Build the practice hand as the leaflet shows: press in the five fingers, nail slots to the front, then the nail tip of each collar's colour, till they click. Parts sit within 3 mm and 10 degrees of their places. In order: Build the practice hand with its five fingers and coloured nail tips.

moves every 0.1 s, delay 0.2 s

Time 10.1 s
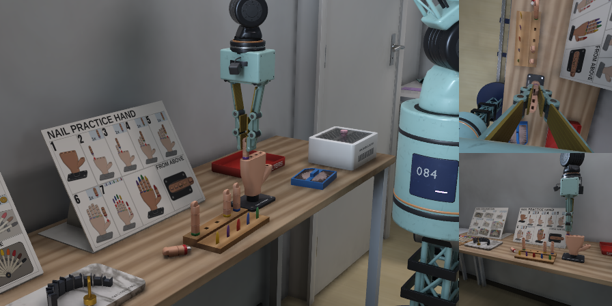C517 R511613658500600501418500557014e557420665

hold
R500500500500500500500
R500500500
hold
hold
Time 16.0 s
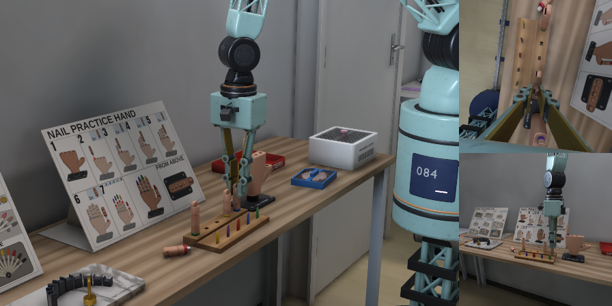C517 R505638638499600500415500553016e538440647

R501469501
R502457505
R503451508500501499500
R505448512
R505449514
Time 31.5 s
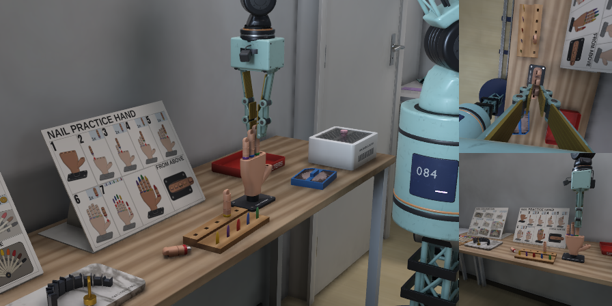C517 R518607667501600500418500557017e565414672

R500500500
hold
hold
hold
R500500500500500500521
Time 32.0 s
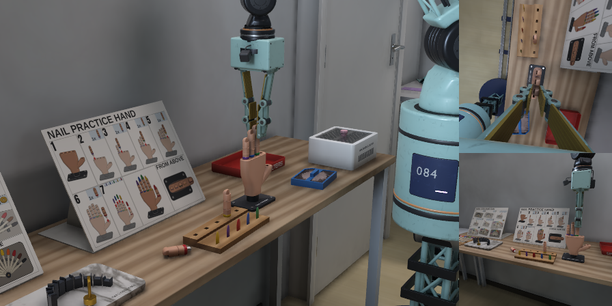C517 R518607667501600500418500557017e565414672

hold
hold
hold
hold
hold
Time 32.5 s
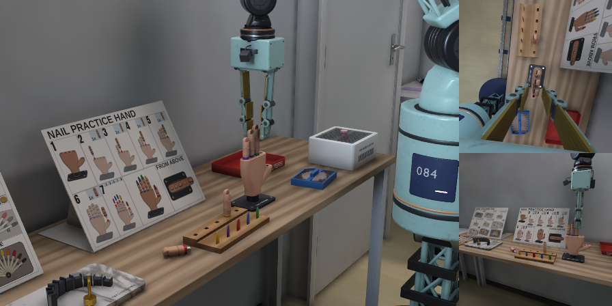C517 R518607667500600500418500557038e565414672

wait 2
R500492500
R500484500
R499475496
R495472491
R490478480
R485491470500499500500
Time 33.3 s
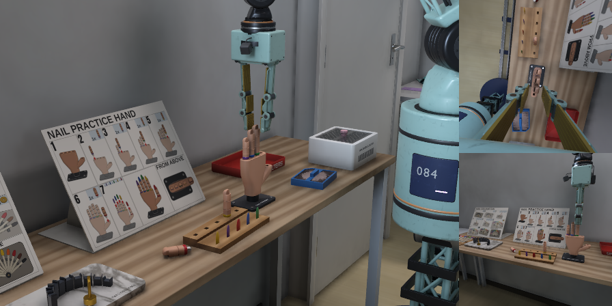C517 R518601667500600500418500557038e571411672

R481507463
R482518461500498500500
R481527462499498500500
R482531463
R482533464498499501500
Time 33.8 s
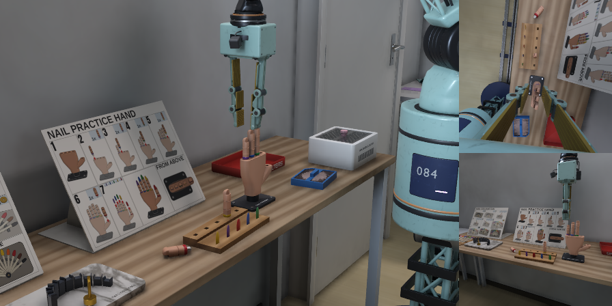C517 R510598651500600501417499556038e570412663

R483533464498498501500
R485533468
R487531474
R492529483
R497525492
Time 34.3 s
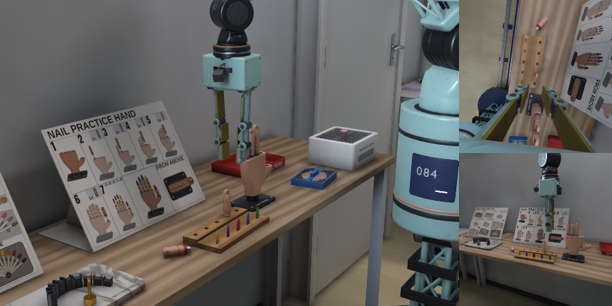C517 R501615633502600502416500554038e553426649

R498518497
R499512499
R500506500499499501500
hold
hold
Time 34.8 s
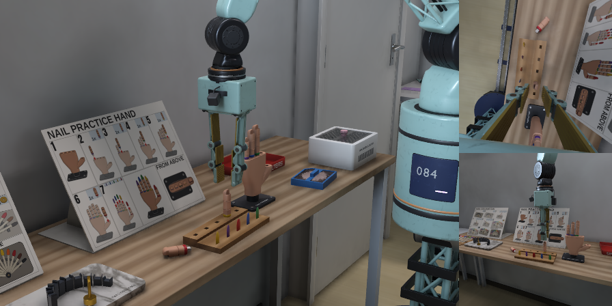C517 R499626628501600500416500554038e545435644

hold
hold
R500504500
R500509500
R500516500
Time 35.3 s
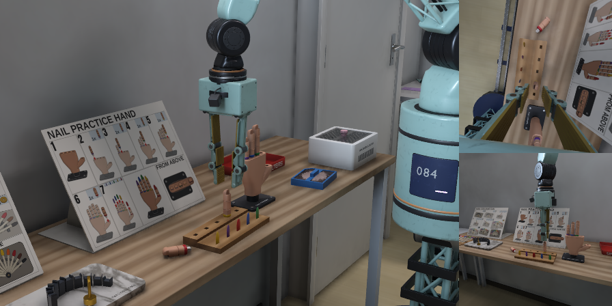C517 R499627628500600500415500553038e545435644

R500520501
R500520501
R500517500
R500512499
R500507500
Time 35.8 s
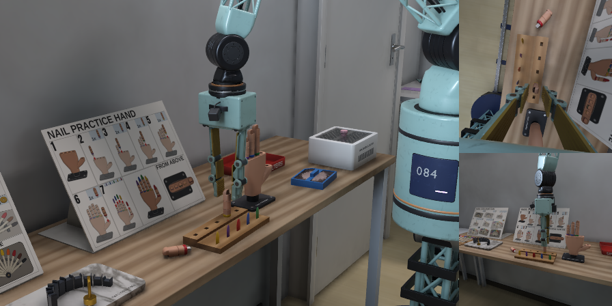C517 R499636628501600500415501553038e539441642

hold
hold
hold
R500500500500500500462
hold
hold
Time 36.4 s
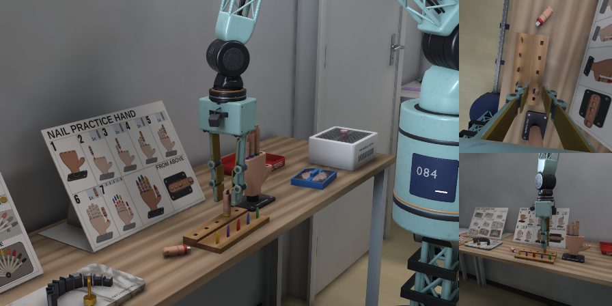C517 R499639628500600500415500553038e537443641

hold
hold
hold
hold
hold
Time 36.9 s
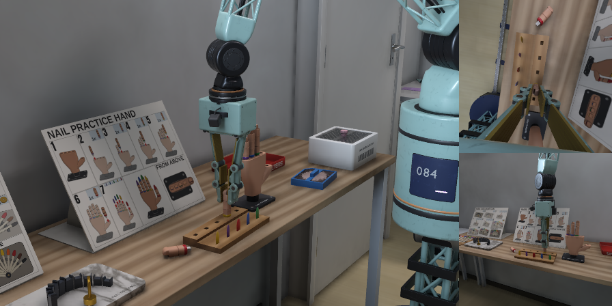C517 R499639628500600500415500553016e537443641

R500496500
R500491500
R501479501
R501469502
R504458508
R507454514
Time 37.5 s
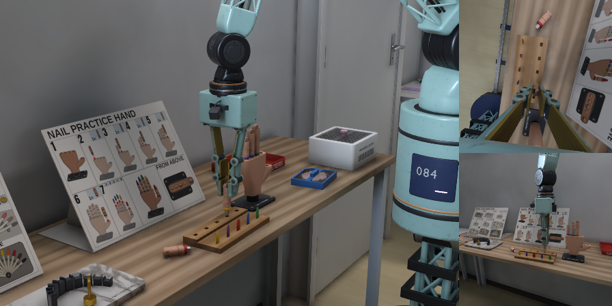C517 R499632628500600500415500553016e540440642

R510452520500501499500
R512452523
R513453526501501499500
R514453527
R514455528501501498500
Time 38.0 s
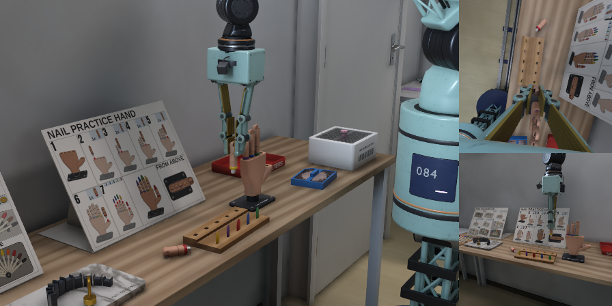C517 R504607638499600499416499554016e558422653

R515456529501501498500
R517463534
R520471538502502498500
R521483543
R522495543502502498500
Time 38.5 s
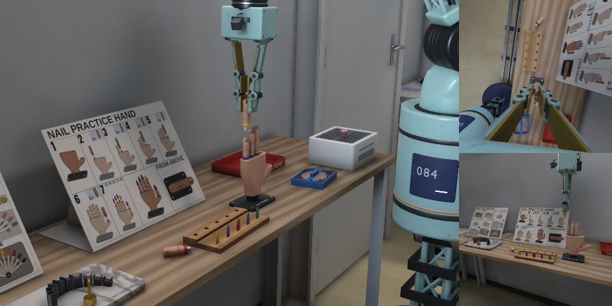C517 R512585654499600498417500555016e580406667

R518511536
R513523526502501499500
R506534514
R502538505
R500535500
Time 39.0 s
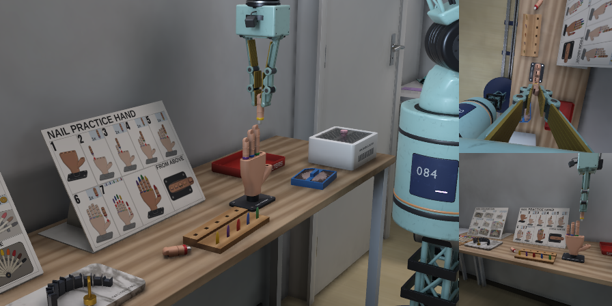C517 R521588672500600498418501558016e586403677

R500528500
R501518500
R500510500
R501504500
hold
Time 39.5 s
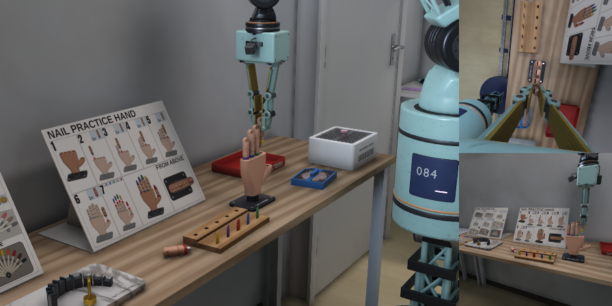C517 R521603673500600500418500558016e570411676

hold
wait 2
R500501500
R499504499
R499505499
R500505500
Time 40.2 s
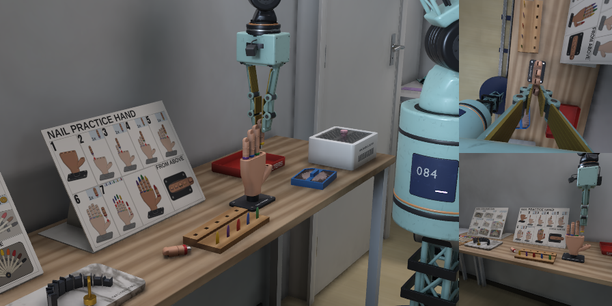C517 R522604673500600500418500558016e569411676

R501505500
R500505500
R500505500
R500505500
R500506500
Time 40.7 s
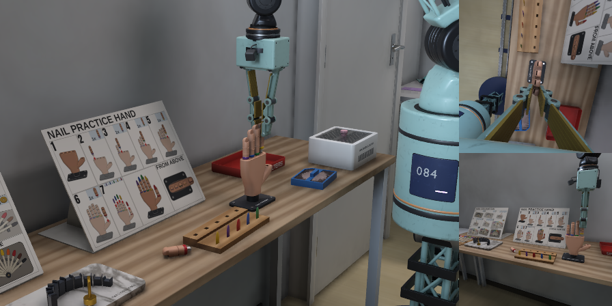C517 R521607672500600500418500558016e566413675

R500505500
R500505500
R500505500
R500505500
R500507500
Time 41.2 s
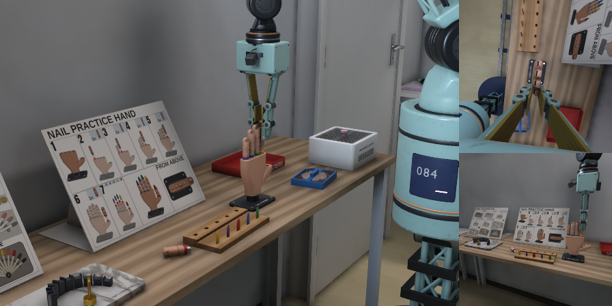C517 R521610672500600500418500558016e564415675

R500508500
hold
R500507500
R500505500
R500502500
R500500500
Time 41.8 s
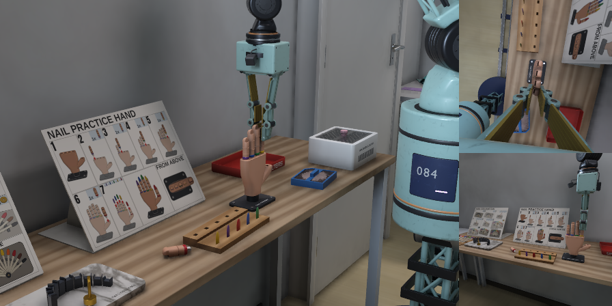C517 R521610672500600500418500558016e563415675

R500499500
R500498500
hold
hold
R500500500
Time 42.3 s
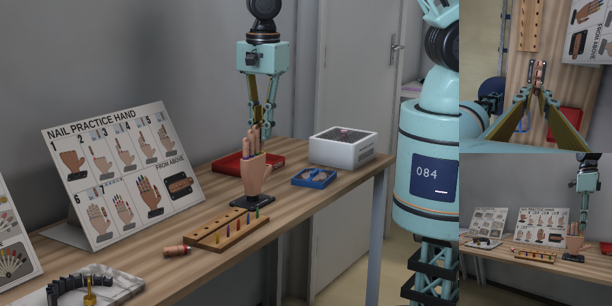C517 R521610672500600500418500558016e564415675

hold
hold
hold
hold
hold
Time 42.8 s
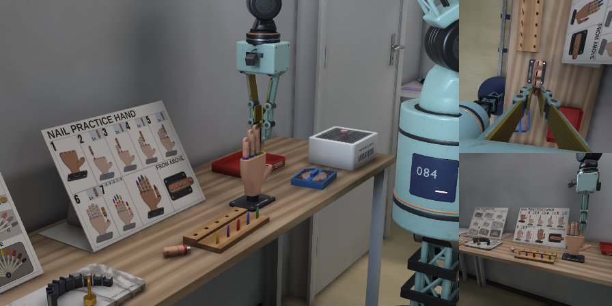C517 R521610672500600500418500558016e563415675

hold
hold
R500500500500500500522
hold
hold
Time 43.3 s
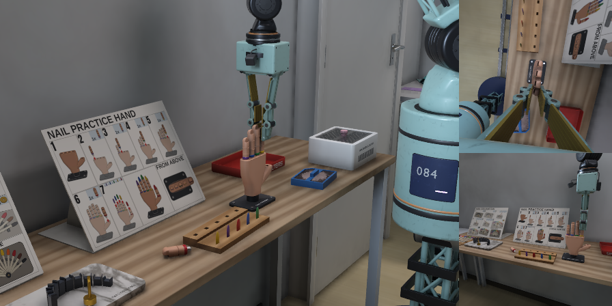C517 R521610672500600500418500558016e563415675

hold
hold
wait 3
R500499500
R500495500e500495500
R500487500e500487500
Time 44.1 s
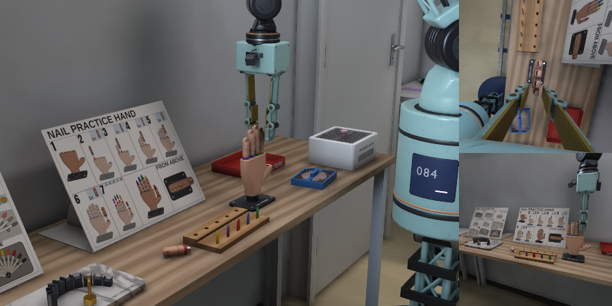C517 R521610672500600500418500558038e563415675

R500480500e501480500
R500475500e504476500
R500476500e503477500
R500478500e501478500
R500480500e499480500
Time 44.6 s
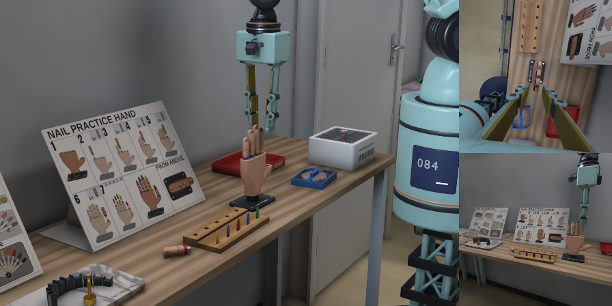C517 R521602672500600500418500558038e565407675

R500480500e499480500
R500479500e500479500
R500482500e497481500
R500490500e493487499
hold
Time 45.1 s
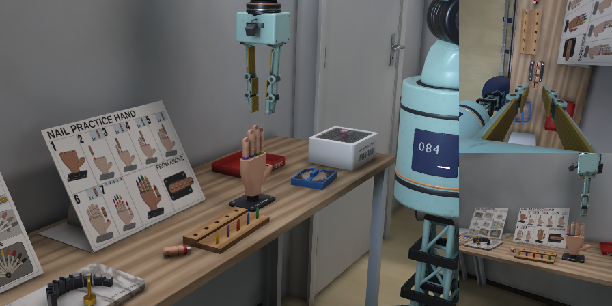C517 R521590672500600500418500558038e565396675

R500500500
hold
hold
hold
R497503494
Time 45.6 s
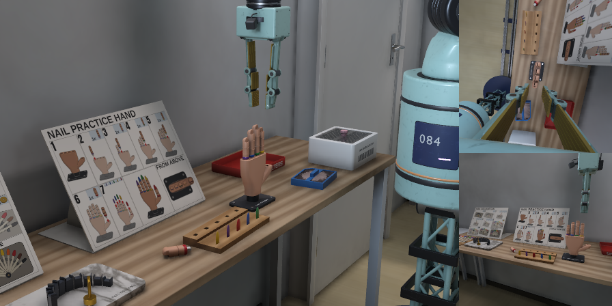C517 R522587672500600500418500558038e563393675

R493507487500502500500
R486514476500503500500
R481519467500504500500
R477522461500506500500
R476522459500506500506
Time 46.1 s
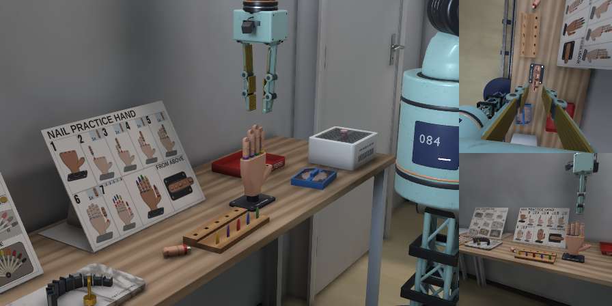C517 R519591667500600500420500560038e559395671

R476522459499506501500
R476523458498507502500
R476523458498508502500
R476523458498508501500
R476523458498508501500
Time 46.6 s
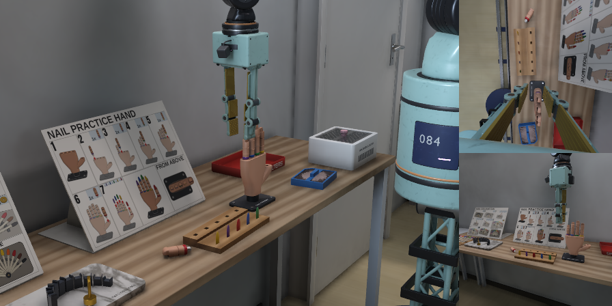C517 R506603645501600502427500569044e546408654

R476523458498508502500
R476523457498508502500
R475523458498508502500
R475523458498509502500
R476523458498509502500
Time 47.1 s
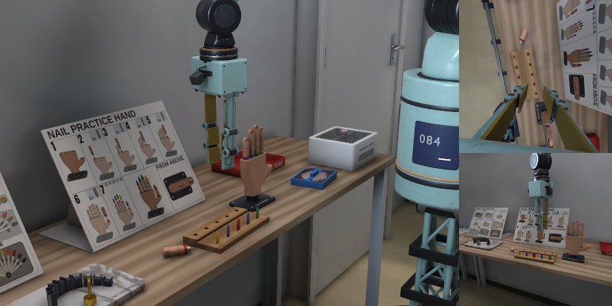C517 R493615623501600501439500579044e536423638

R476523458498509502500
R476523458498509501500
R475523458498510501500
R475523459499510502500
R477524462499509502500
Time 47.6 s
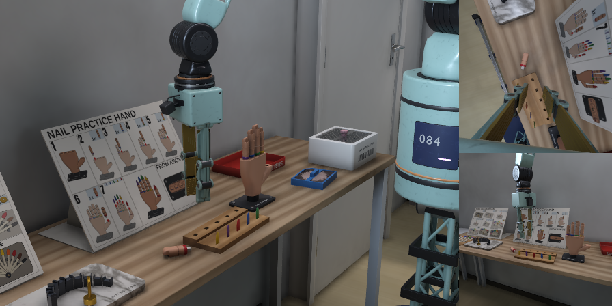C517 R480628600502600501453500588044e529439623

R480523466498508502500
R486523476498506502500
R492521486498504503500
R496515495
R499509500
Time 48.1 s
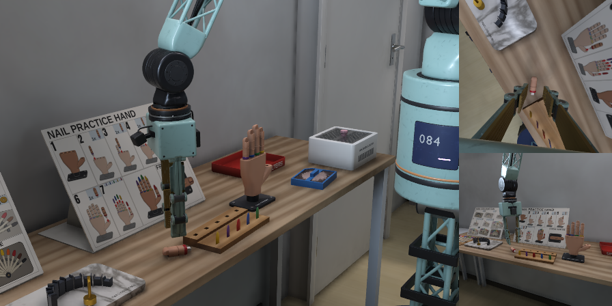C517 R469640582502600502468499595044e524457611

R500504501
hold
hold
hold
R499500500
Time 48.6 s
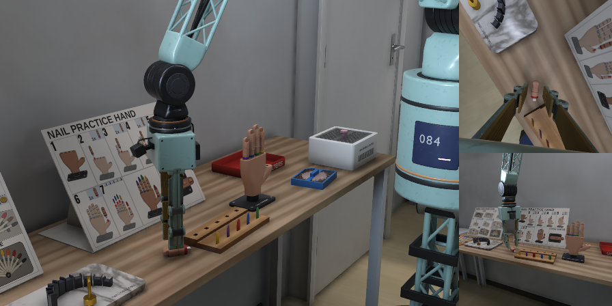C517 R468645580500600500469500595044e523460610

hold
hold
hold
R500498499502500496500
R499497499504499491500
R498497499506499486500
